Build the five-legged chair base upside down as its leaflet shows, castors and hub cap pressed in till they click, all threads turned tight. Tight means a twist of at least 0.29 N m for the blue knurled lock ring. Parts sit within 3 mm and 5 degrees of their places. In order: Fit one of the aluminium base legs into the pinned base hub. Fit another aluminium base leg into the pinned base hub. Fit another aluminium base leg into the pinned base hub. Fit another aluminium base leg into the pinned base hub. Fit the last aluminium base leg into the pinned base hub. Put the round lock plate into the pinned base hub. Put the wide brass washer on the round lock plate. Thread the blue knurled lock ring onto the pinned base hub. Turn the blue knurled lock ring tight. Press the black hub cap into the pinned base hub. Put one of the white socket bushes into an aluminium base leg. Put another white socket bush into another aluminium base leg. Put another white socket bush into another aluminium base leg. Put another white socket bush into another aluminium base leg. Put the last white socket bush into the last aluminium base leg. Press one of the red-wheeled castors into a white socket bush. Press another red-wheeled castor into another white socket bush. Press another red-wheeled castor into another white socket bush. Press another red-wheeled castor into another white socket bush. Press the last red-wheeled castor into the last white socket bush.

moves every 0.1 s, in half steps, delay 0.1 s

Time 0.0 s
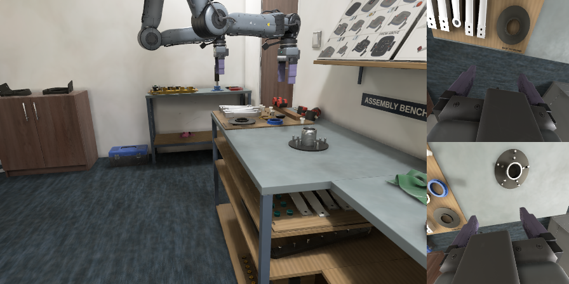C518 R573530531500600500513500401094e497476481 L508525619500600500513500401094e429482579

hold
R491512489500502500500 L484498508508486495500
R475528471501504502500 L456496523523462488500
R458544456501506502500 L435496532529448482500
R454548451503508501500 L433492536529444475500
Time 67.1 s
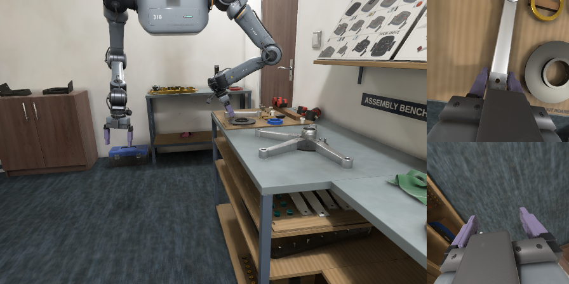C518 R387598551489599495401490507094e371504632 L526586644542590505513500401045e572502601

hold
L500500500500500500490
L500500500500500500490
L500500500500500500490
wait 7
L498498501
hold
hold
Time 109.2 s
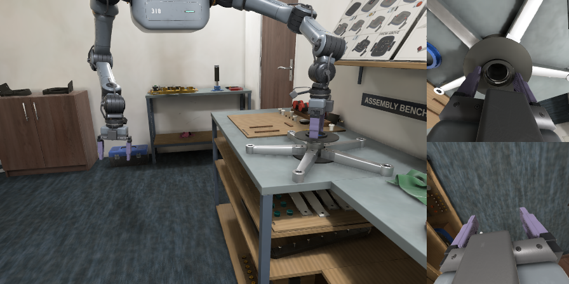C518 R398598506490599493401490491094e369504583 L589573484500600500446500416073e590470549

L500522500
L500528500
L500530500
L500526500
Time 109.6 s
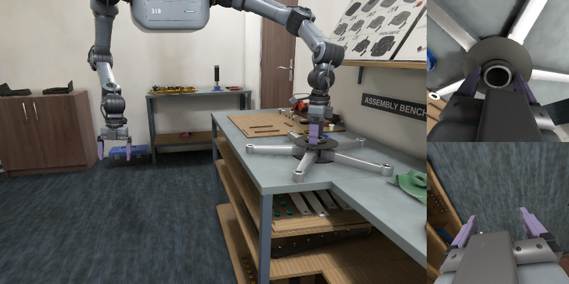C518 R398598506490599493401490491094e369504583 L589579484500600500446500416073e588473548

L502514499
hold
hold
hold
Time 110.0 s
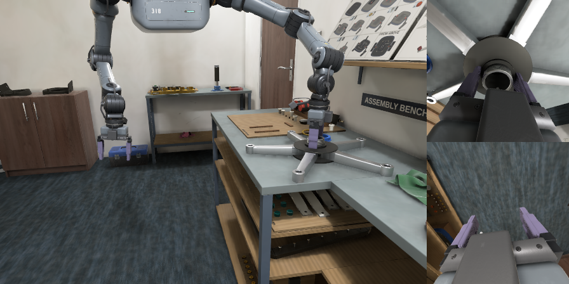C518 R398598506490599493401490491094e369503583 L589582484500600500446500416073e587475547

hold
L500498500
L500500500500500500516
hold
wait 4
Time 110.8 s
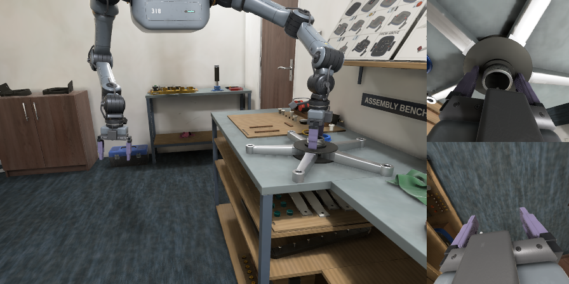C518 R398598506490599493401490491094e369504583 L589582484500600500446500416089e587475547

L500488500
L500464500
L499442506500502500500
L492430517502504499500
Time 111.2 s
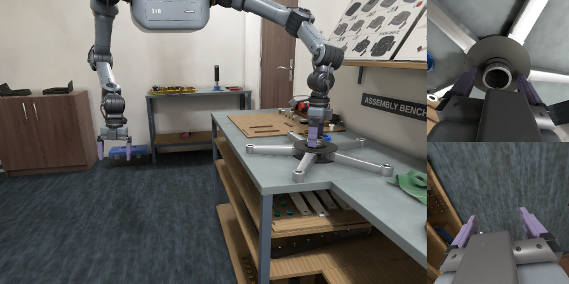C518 R398598506490599493401490491094e369504583 L589578483500600500446500416089e588473548

L477440543502510499500e531464542
L457464577501520502500e534466568
L452484607501524502494e532470584
L457492619501526502500
